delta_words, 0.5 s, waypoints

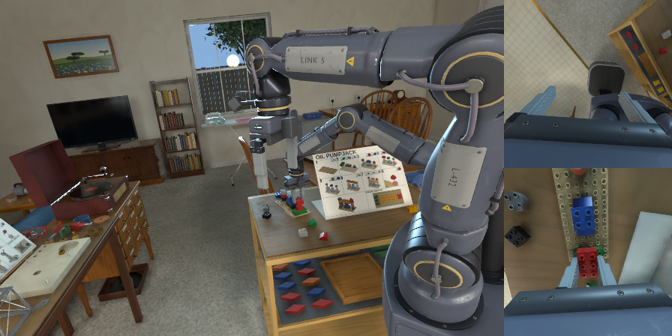R 156 577 1150, 0 100 0, 94 0 34, 30. L 35 199 531, 0 100 0, 59 0 81, 110. Base. Camera 661, -4 33 94, 99 11 0

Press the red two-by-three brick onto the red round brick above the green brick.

R down 14 near 1 tipaway 0 close 30 L right 1 near 1 tipaway 0 B500500500
